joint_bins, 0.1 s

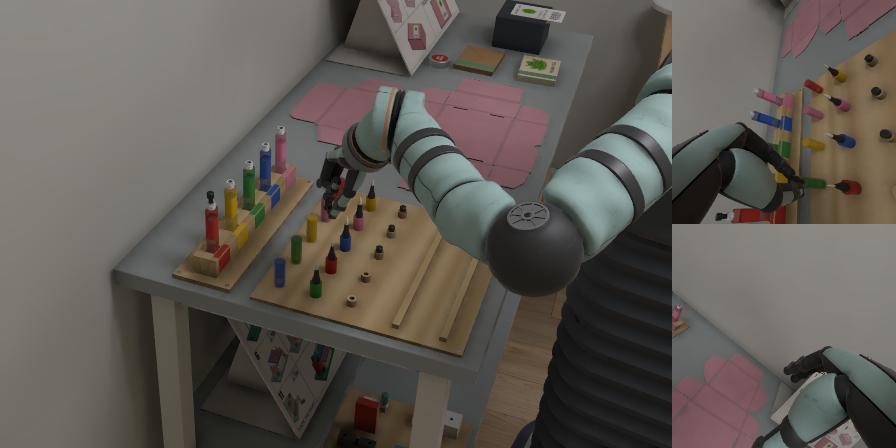R joints 116 76 -70 123 -123 106 -139, 419 -157 423, 0 0 -100, 100 0 0, 81, tips 13 -10 103, 18 89 104, 3 90 105. L joints 23 71 -26 118 69 -66 25, 467 313 107, 15 21 -97, -82 58 0, 0, tips 13 -30 104, 13 -49 105, 6 -37 58. Torso joints 272. Base. Camera -19 1213 765, 39 -73 -56, -87 -50 5

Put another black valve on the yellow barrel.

128 128 128 128 128 128 128 255 128 128 128 128 128 128 128 128 128 143 122 124 110 137 125 118 0 128 128 128 128 128 128 128 128 128 128 128 128 128
